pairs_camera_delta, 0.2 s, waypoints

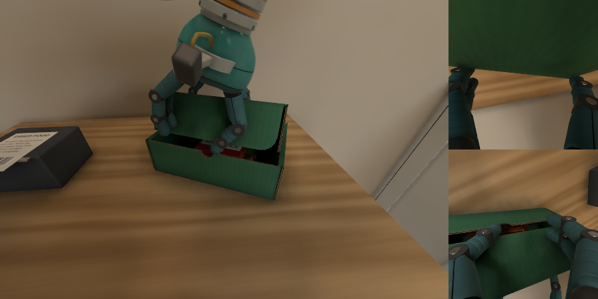R -47 -23 263, -34 70 62, -91 -42 -2, 63, tips 0 -40 146, 12 40 147, -12 40 146. L -14 -95 415, -7 65 76, -98 -18 7, 126, tips 0 76 145, 12 -74 146, -12 -74 147. Base. Head 12 35. Camera 241, 0 -82 -57

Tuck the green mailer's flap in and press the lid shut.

R: position x=+0 y=-2 z=+1 rotation rx=+0.4 ry=+0.0 rz=-0.3 grip=-2 thumb thumb_x=+0 thumb_y=+1 thumb_z=+0 index index_x=+0 index_y=+0 index_z=+0 middle middle_x=+0 middle_y=-1 middle_z=+1 | L: position x=+1 y=+3 z=+0 rotation rx=-0.4 ry=+0.4 rz=-0.5 grip=-9 thumb thumb_x=+0 thumb_y=-6 thumb_z=+2 index index_x=+0 index_y=+1 index_z=+0 middle middle_x=+0 middle_y=+0 middle_z=-1 | base forward=+0 left=+0 turn_left=+0.0 | head pan=+0.1 tilt=+0.0
